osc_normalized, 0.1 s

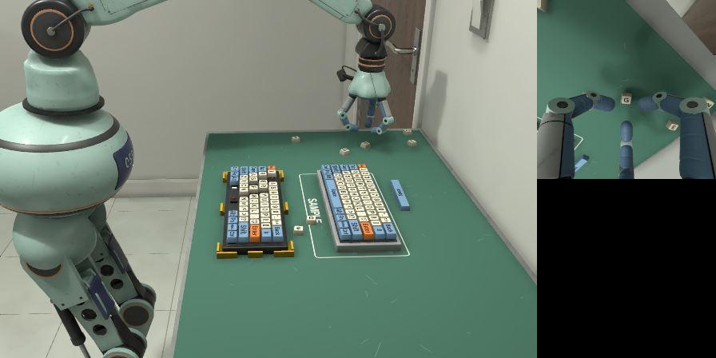R 652 70 48, -1 1 -100, 99 13 -1, 35, tips 0 -26 133, 22 13 132, -22 13 133. Base. Camera 380 -1203 540, 3 90 -43, 100 -3 0

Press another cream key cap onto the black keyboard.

[0.006, -0.007, -0.005, 0.003, 0.000, -0.015, 0.50, 0.000, 0.000, 0.000, 0.000, 0.000, 0.000, 0.000, 0.000, 0.000, 0.000, 0.000, 0.000]
